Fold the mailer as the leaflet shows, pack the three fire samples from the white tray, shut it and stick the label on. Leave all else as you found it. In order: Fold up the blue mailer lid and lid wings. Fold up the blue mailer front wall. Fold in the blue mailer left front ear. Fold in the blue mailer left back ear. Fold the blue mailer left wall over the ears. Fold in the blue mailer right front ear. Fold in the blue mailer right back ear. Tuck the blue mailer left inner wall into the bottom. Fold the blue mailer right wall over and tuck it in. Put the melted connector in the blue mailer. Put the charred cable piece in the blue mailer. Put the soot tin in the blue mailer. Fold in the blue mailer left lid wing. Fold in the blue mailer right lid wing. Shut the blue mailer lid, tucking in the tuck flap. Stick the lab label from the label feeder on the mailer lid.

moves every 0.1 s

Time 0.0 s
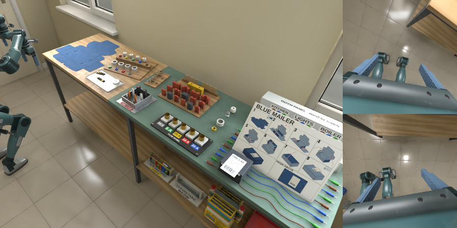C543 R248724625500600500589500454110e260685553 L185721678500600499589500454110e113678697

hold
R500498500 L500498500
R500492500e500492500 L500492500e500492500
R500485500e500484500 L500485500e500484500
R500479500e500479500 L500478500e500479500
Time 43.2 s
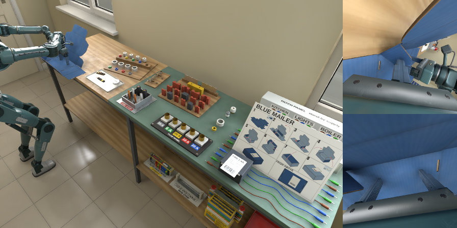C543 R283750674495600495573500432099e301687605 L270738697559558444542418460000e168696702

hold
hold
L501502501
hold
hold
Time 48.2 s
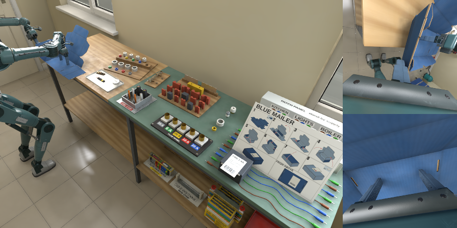C543 R283750674495600495573500432099e301687605 L228731697541583461560444443000e134681700

R502492494500500501500e508493493 L482496519509500510500
R504472490503500502484e517484485 L489468513509500509522
R507455486508501503500 L504459502510500509500
R509454481510501505481 L520469491511500508519
R513461476511501506500 L536485483511499507500
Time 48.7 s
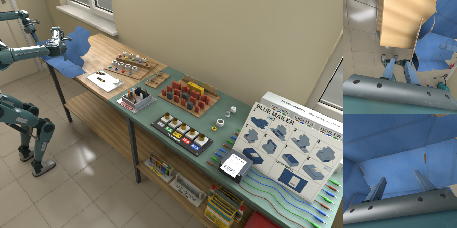C543 R286735668490599504573510432073e311680594 L227721702526594478568466435033e138674702

R515468472511501507481 L544495479511499506519
R517478466511501509500 L547499476511499505500
R519488460511500510482 L548500476511499505519
R521494457510500511500e514507433 L548502476511499505500e562490498
R522495456510500512481e508504432 L547504478511499504520e561489493
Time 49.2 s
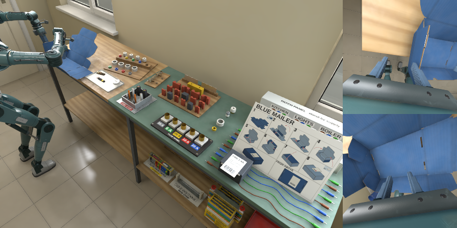C543 R296724649475594524568535436040e323681563 L251719690517599498572486432065e168671705

R521496455511500512500 L543509481509499503500
R517498455511500512483 L539516485507500503521
R506503455510500512500 L536524489506500502500
R494509455510500512491 L533532492505500501512
R482514457510500511500 L524543496504500500500
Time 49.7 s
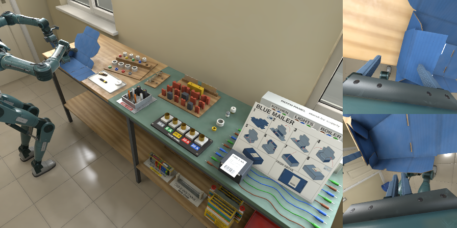C543 R301724625456580542558561445007e319682528 L272728682512599510573498431100e194672699

R473518462509500510494 L515550498e516521491
R468524471507500509500 L505552501502500501500
R469530481506500507500 L501547502
R473537497 L498538503
R478538510501499502500 L499527501
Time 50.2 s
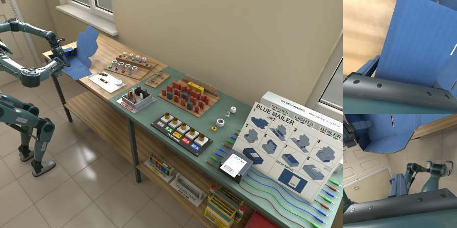C543 R286738612447567551549574454000e313681512 L276750682513598513573500431101e198682695

R488526511 L498520501
R497511506
L498519501
hold
hold
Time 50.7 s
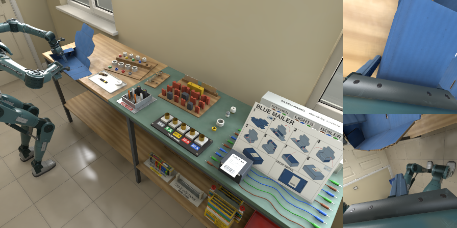C543 R282745615446567551549574454000e314686516 L276750682515598511572497431100e197683696

hold
R503501501
R504501502
hold
hold
hold
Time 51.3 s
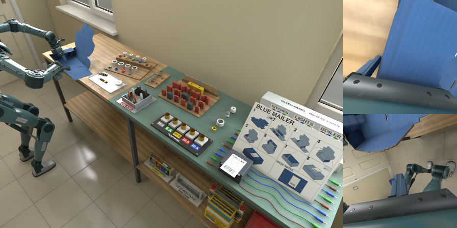C543 R283745615446567551549574454000e314686516 L276750682515598511572497431100e197683696

R503487501495503495510
R505474501490506491519
R507468503487507488500e506486507
R509470506486506488520
R513473514487504489500
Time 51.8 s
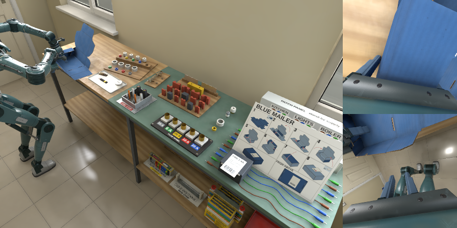C543 R285730617464584541555555437032e316681519 L276750681515598511572497431100e197683696

R517477522487503490519
R521481530487501491500
R523485534487500492519
R523489537487499492500
R522493540487499492516e505491561
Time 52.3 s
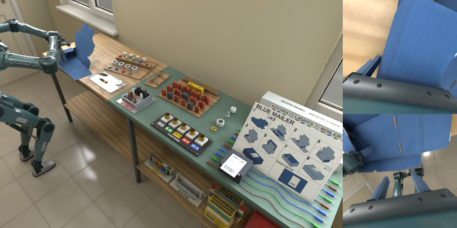C543 R296721633479596520561529427065e323681547 L276750681515598511572497431100e197683696

R521500544488500493500
R520507546489500493512
R518513548490499494500
R518516548491499495509
R517522545492500495500
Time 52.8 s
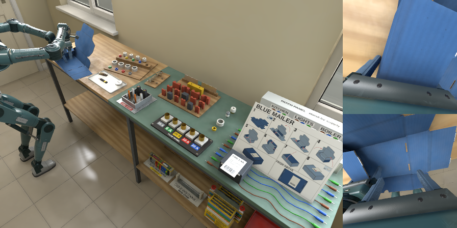C543 R305725658489599501564507423089e318678580 L276750681515598511572497431100e197684696

R515529539493500495500
R510539526495500497500
R506546513e488516516
R504546505e494517504
R502539502 L498517501
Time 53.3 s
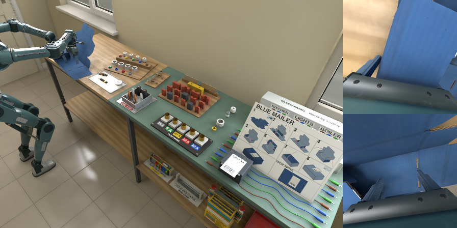C543 R308745667493600494564500423089e309684596 L276750681515598511572497431100e197683696

R501532501 L498513501
R500524501 L497508500
R497514501500499500500 L493507499502498503500
R493514500500498500500 L489508498
R487514500500496501500 L484508496501498503500
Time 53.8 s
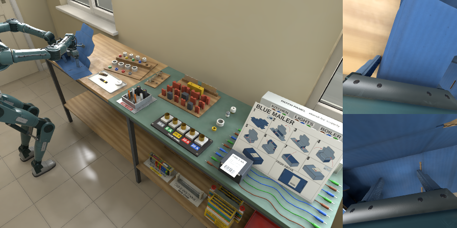C543 R308750667495600496564500424089e309687595 L275750681515598512574497433101e197683696

R481514499499495502500 L480508496501497504500
R476514499498495502500 L477509496501497503500
R475514498498494502500 L476509496500497503500
R475514497498494502500 L476509495500497503500e489499505
R476514497498494502500 L476509495501497504500
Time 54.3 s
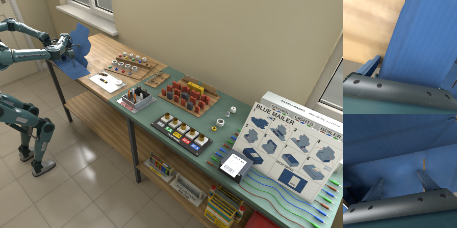C543 R299750667496600496570500429088e308688596 L265750678514598513579497439101e190683699

R477514497498495503500 L476509495501497504500
R478514497497495503500 L478509496501497504500
R480514497497495503500 L480509497500498503500
R482514496 L483507497500499503500
R487514496498497502500 L487495499
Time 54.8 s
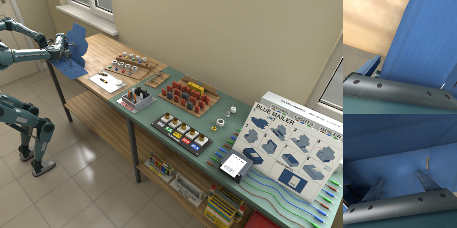C543 R292750667496600496574500433089e307688597 L257750676512598513583498444101e185683701

R491514496 L492480500
L498468502
L499464502
L498464503e498480502
L498463504e497478502
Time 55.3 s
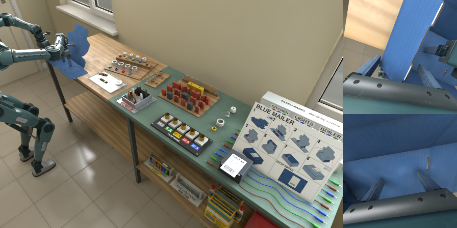C543 R291750667496600496575500433089e308689597 L255733677510598514582500443100e183675703

Re498506500 L497463504e495479502
L496462505
L495463506
L496463507
L496463506
